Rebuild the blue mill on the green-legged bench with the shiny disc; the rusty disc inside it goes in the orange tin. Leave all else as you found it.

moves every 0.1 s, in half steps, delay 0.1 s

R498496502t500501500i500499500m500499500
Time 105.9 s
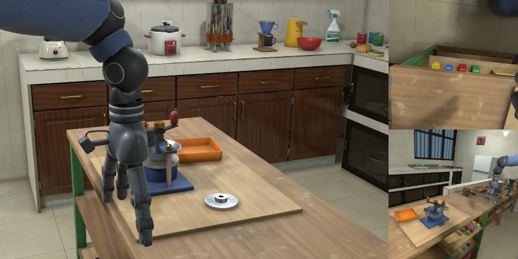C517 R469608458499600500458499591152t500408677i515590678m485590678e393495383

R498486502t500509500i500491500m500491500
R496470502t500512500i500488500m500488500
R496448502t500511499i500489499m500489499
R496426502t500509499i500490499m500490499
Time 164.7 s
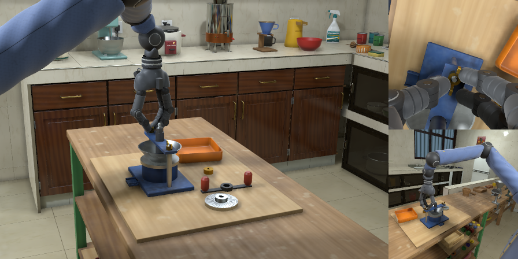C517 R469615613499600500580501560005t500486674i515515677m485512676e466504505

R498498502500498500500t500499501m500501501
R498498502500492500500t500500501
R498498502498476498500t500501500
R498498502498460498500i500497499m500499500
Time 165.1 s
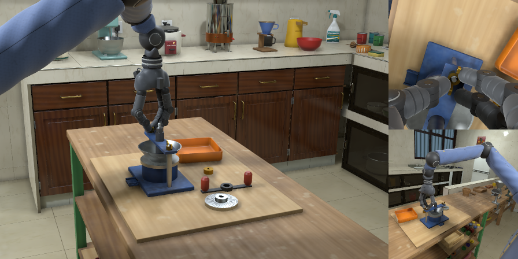C517 R469615613500600500575501566007t500485675i515516678m485512677e465503505

R498498504500454500500t500503499e492490505
R500498504500456500500i500496499
R500498502500460500500t500504499i500495499m500498500
R498498504500460500500t500505498m500498499
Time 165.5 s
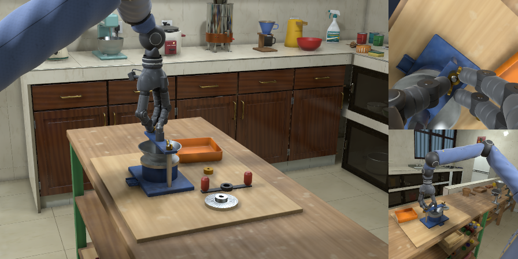C517 R469615613499600499549501587005t500485675i515515678m485511677e463501506

R498500504500454498500t500506498i500494498m500498499e489488507
R498500506500446498500t500505498
R498498506500430498500t500506498m500499500
R497498508500416500500i500494498m500499500e481478511
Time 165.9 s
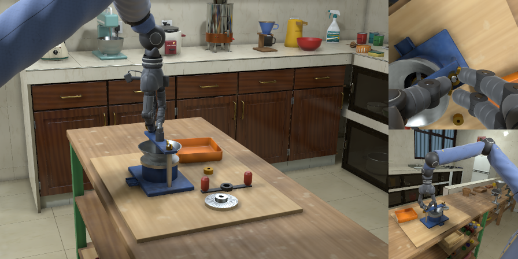C517 R469615614500600499507501600003t500486675i515514677m485510676e460497507

R495498508500408500500t500503499i500497499m500501501e475474514
R495498508500404498500t500502499e477476514
R493498508500402498500e477476514
R491498507500402498500t500503499e475474514
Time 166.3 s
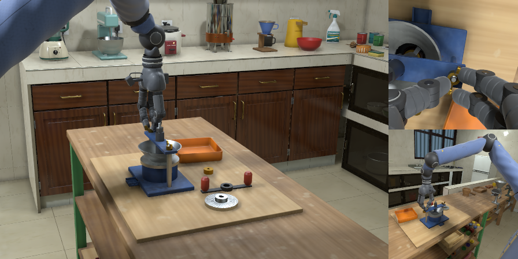C517 R469615615500600499447501585005t500485675i515514677m485510677e455492510

R494498506500426500500e481482509
R496498504500468500500
hold
Rt500504499
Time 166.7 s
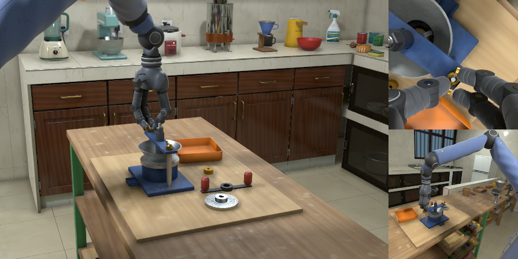C517 R469615616500600499416501554005t500485676i515514677m485510677e451488512

hold
R496500502502494500500t500502500i500499500
R496500502502484500500t500499500i500501500
R498500502500480500500t500498500i500502500m500502500
R496500502500484500500t500497500i500503500m500504500
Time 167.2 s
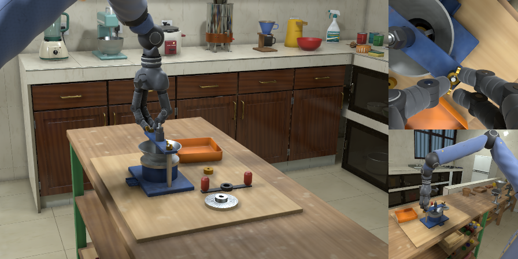C517 R469615615500600500413500549005t500485676i515515678m485510677e451487511

R492498505500490500500t500496500i500504500m500505500
R485496509t500491500i500509500m500512501
R478496523500502500500t500484500i500513500m500516501
R477496539500506500500t500484499m500514501e493504538
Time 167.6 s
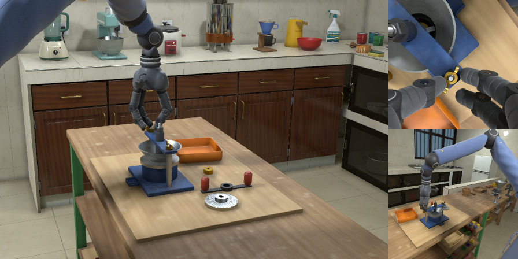C517 R467615617500600500409500542022t500475677i515521678m485518677e450487513

R473498540500508500500t500488499
R460498527500510500500m500504500
R454498503500510500500t500500499m500502500
R457496483500508500500t500504500
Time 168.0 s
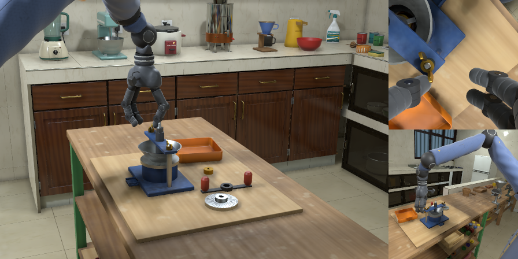C517 R460615623500600500412500548049t500458676i515530678m485530678e448487518

R470498466500510500500t500506500
R484498449500512500500t500505501
R507498454500512502500t500504501e511502463
R529500464500512502500
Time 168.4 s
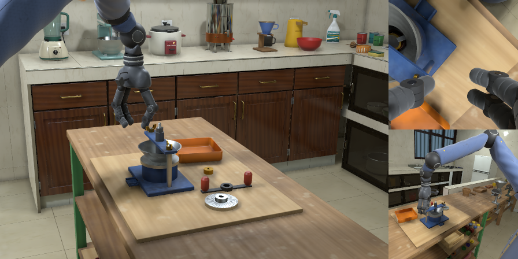C517 R456614616501600500415501553041t500467676i515530678m485530678e450486510

R541500487498510500500
R546500507498510500500t500498501
R536500525500510500500
R526496536500510500500t500497501
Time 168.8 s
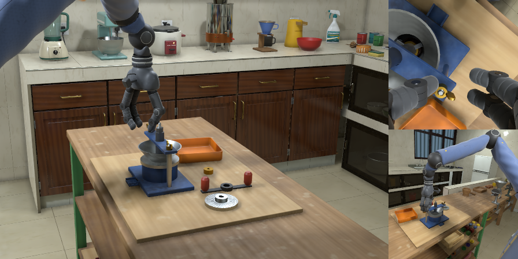C517 R464614614500600500419500559039t500469676i515530678m485530678e451487509

R509494543500508498500
R489496547500508498500e493506546
R469498538500508500500
R456498521500508500500
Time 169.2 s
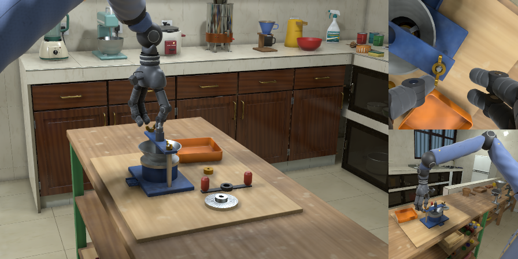C517 R466614623500600499424500565044t500464677i515530678m485530678e450489519

R454498499500510500500t500503499
R459496481500510500500t500504499
R473498462500510500500t500503499
R491498455500510500500t500502500e511498459
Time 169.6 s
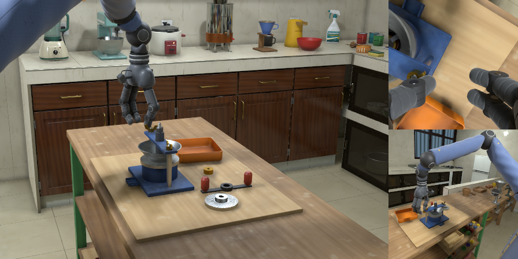C517 R457614622501600499429501570040t500468676i515530678m485530678e451489515

R511500459500510500500e511502463
R532498470500510502500e514506473
R543498489500510502500t500497501
R544498507500510500500t500496501
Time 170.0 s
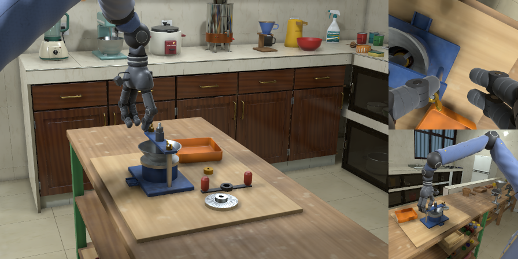C517 R460614615500600500433500575037t500471676i515530678m485530678e452489509

R534500524498510498500t500496501
R523496540500508498500
R505496546500508500500t500498500
R487496545500508500500
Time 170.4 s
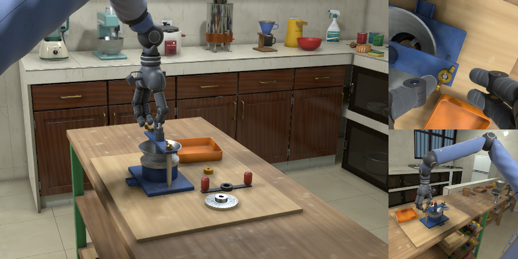C517 R468614619500600500439500579041t500466677i515530678m485530678e454491514

R468498534500508498500t500501499e492504530
R455498517500510498500t500503499e493500514
R454496495500510500500t500505499e502500494
R458498473500510500500e510500477
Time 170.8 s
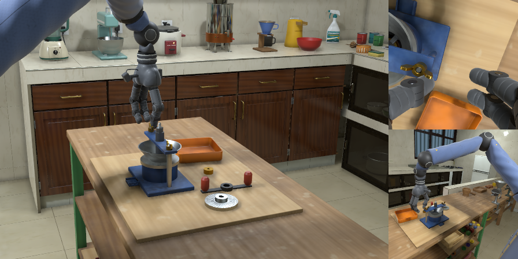C517 R462614626500600499445501584042t500466677i515530678m485530678e452491519

R477498460500510500500t500503500e513502463
R495498454500510502500e515504459
R517498461500510502500e515506463
R536498474500510500500t500497501e514508477
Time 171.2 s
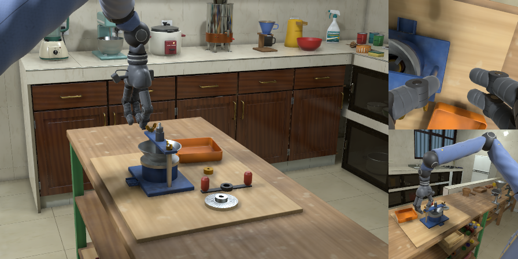C517 R459613618500600500452500588036t500471676i515530678m485530678e454491511

R543500493500510500500t500496501e510510495
R543498511500508500500t500496501
R532498526500508500500t500496501
R521496540500510500500
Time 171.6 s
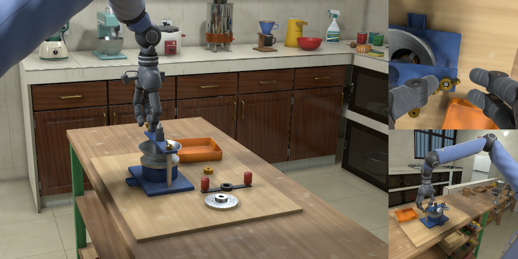C517 R468613617500600500458500591040t500468677i515530678m485530678e456493512

R503496544500510498500
R483498543500508498500
R466496530500508498500t500502499
R453496515500508500500t500504499e495500514
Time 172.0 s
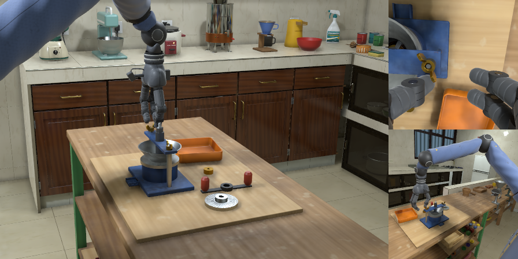C517 R469614625500600500464500593044t500464678i515530678m485530678e455495518

R452498493500508500500t500504499
R460496471500510500500
R479496458500510500500
R501500454500510500500t500499500
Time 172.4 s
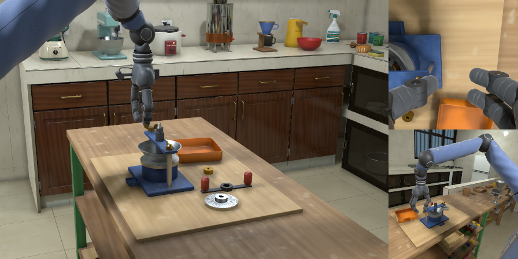C517 R460613623500600499471501596038t500470676i515530678m485530678e455494515

R521500463500510502500
R536500478500510502500t500497500e509506481
R545498493500510500500t500497501
R548496507500510498500t500497501
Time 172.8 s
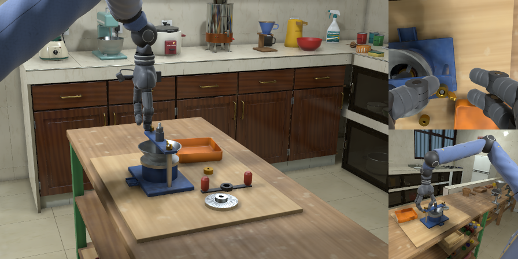C517 R466613616500600500478500598038t500469676i515530678m485530678e457494510

R533496510
R514498507498502500500
Rt500501500
hold
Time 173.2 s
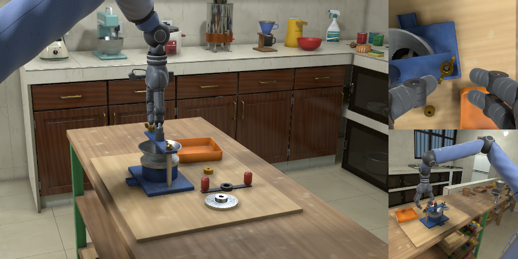C517 R472613618500600499482501598040t500467677i515530678m485530678e458496511

hold
Rt500505500i500496500m500496500
Rt500505500
Rt500505500i500496500m500496500
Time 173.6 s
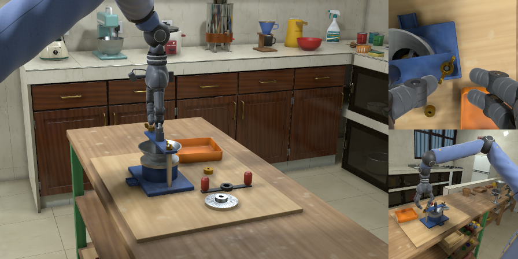C517 R472613618500600499482501598036t500470677i515529678m485529678e458495511

Rt500505500i500496500m500496500
Rt500505500i500496500m500496500
Rt500505500i500496500m500496500
Rt500505500i500496500m500496500
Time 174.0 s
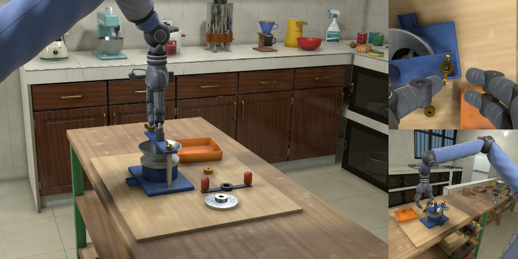C517 R472613618500600499482501598025t500476677i515524678m485524678e458495511

Rt500505500i500496500m500496500
Rt500505500i500496500m500496500
Rt500505500i500496500m500496500
Rt500505500i500496500m500496500
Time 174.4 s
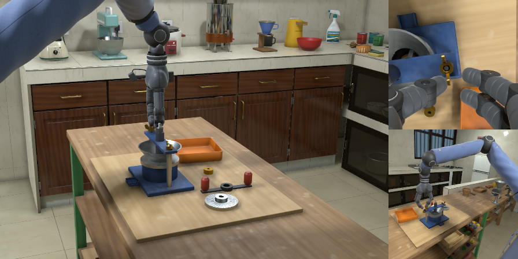C517 R472613618500600499482501598016t500481677i515520678m485520678e458495511

Rt500505500i500496500m500496500
Rt500505500i500496500m500496500
Rt500505500i500496500m500496500
Rt500505500i500496500m500496500
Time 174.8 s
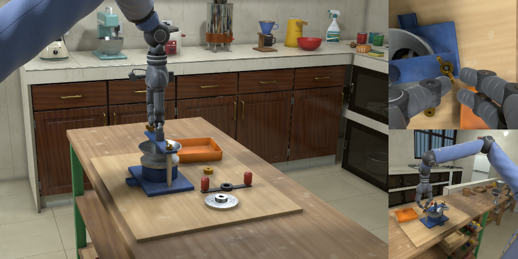C517 R472613618500600499482501598006t500487677i515516678m485516678e458495511

Ri500496500m500496500
Ri500496500m500496500
R496498502i500496500m500495500
R494498502i500501500m500495500
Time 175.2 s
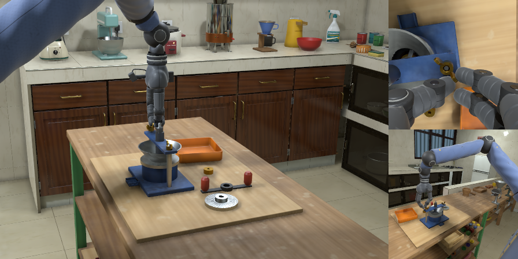C517 R472613618500600499482501598000t500491677i515511678m485511678e458495511

Rt500505498i500498499m500499499
R498492502t500508496i500496498m500498498
R498484502t500510495i500493497m500496497
R492474501500494500500i500492497
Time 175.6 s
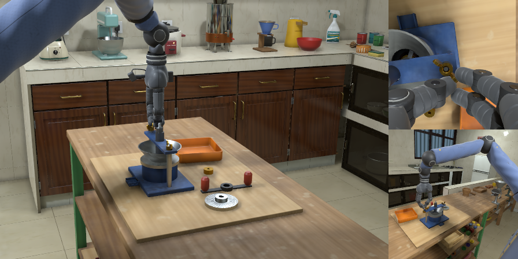C517 R472612618500600499482501598000t500494676i515511678m485508677e457495511

R482468501500486500500
R460480501500470498500t500504499i500494498m500499500e482478499
R434502503500450498500t500502500i500496499m500501501e482480505
R418522504500436500500e487488509
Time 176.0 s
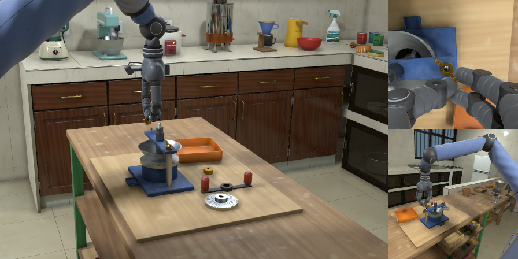C517 R466608618501600499465501594000t500494676i515511678m485508677e453490511

R413540506500426500500t500503499m500499500e491494515
R416556504500422500500t500504498i500495498m500498499e494502524
R421566505500422500500t500505497i500494497e500510530
R438574504500424502500t500506497i500493497m500497498e506516532
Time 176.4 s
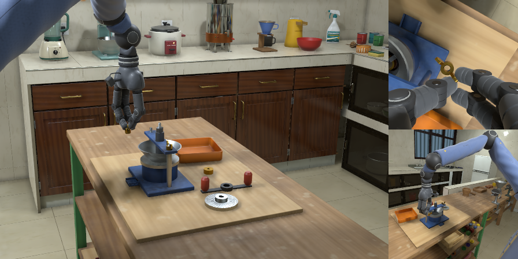C517 R448619618501600500420501560000t500494676i515511678m485508677e451489516

R450586502500424502500t500506497m500496498e509524539
R464586501500428500500t500507497i500492497e511528539
R478578500502434500500e509528537
R488562501502454500500
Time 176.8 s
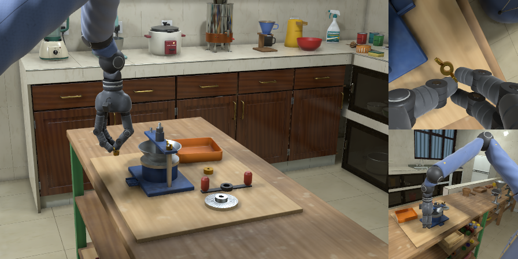C517 R438638619501600499400501506000t500495676i515511678m485507676e452494525

R494540500500478500500
R498520500
Rt500504499i500494498m500498500
Rt500501499i500496498m500500501
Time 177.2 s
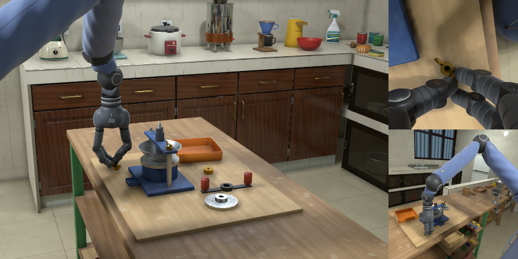C517 R438646619500600500400500490000t500495676i515511678m485507676e453497528

hold
Rt500502499
Rt500502500i500498500
Rt500501500i500501500
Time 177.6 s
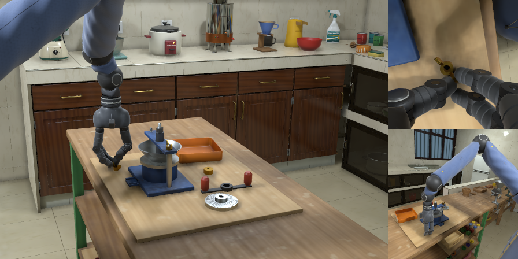C517 R438646618500600500400500490000t500493676i515511677m485508677e453497528

R498496502t500499500i500502500m500502500
Rt500497500i500503500m500503500
R496484500t500496500i500504500m500505500
R496464500t500488500i500509500m500510500
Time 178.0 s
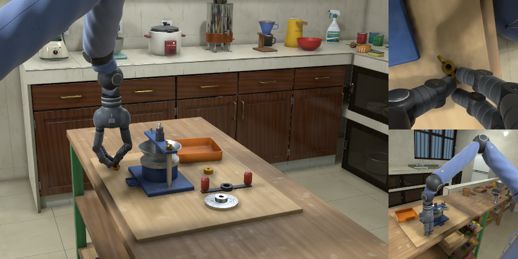C517 R438645619500600500400500491000t500492677i515513678m485510678e453496527

R500436498500496500500t500487500i500509500m500510500
R502414496500488500500i500504500e470452464
R511402487500484500500i500501500e465444453
R522404477500482500500e470450446
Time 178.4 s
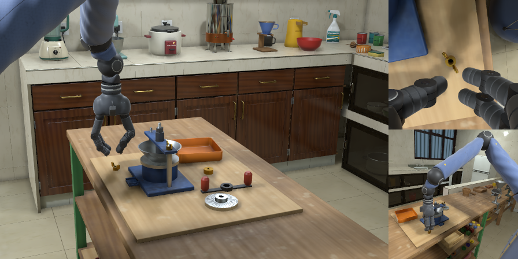C517 R439630617500600500401500485019t500479677i515521678m485519677e447486519

R534412466500480500500
R545420457500480500500
R554430450498480500500
R560438444498480498500e478470440
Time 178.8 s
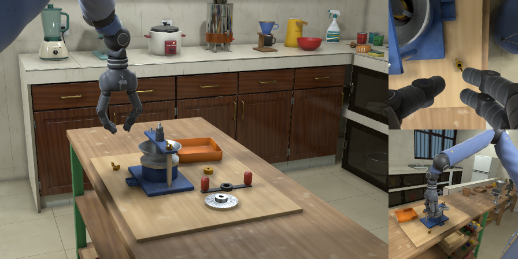C517 R446613611500600501404500472020t500478677i515521678m485520678e443479507

R564450438498482498500e486480437
R567458435498482498500e515506431
R571470433498480500500e537528426
R573480431498480500500e535530434
